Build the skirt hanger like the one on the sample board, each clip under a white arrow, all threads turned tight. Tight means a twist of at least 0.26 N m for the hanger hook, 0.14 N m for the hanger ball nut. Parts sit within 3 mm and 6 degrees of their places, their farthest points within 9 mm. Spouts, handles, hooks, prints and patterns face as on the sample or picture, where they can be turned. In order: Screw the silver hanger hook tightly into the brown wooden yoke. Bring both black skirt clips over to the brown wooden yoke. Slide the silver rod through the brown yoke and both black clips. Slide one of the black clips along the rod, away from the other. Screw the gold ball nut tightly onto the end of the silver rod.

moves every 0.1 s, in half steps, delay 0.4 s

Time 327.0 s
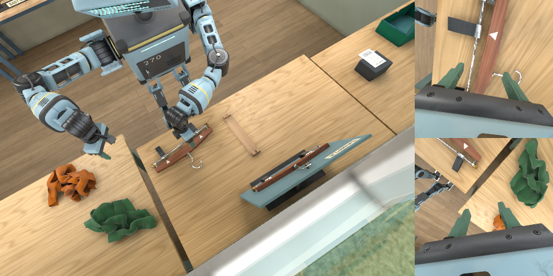C564 R377707341500600500493500400060e316659387 L447747370500600500563500422083e492692434

hold
hold
hold
hold
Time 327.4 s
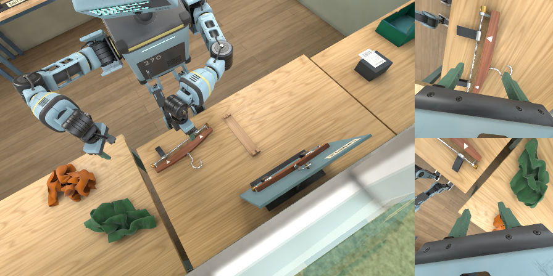C564 R377707341500600500493500400060e316659387 L449735372500600500562500422083e494686434

hold
hold
hold
hold
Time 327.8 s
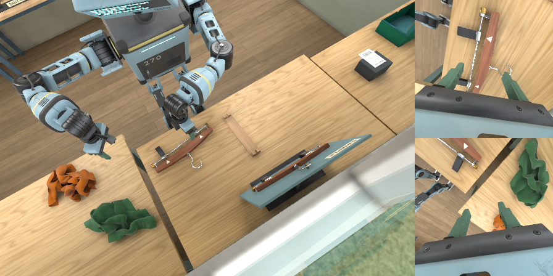C564 R377707341500600500493500400060e316659387 L449734371500600500562500422083e494686434

hold
hold
hold
hold
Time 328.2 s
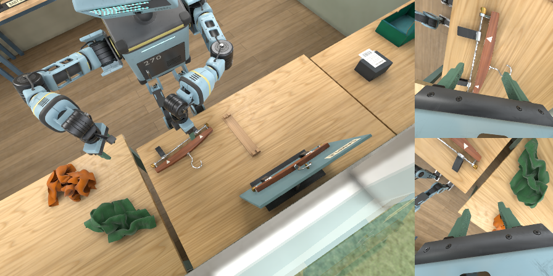C564 R377707341500600500493500400060e316659387 L449734371500600500562500422083e494686434

done
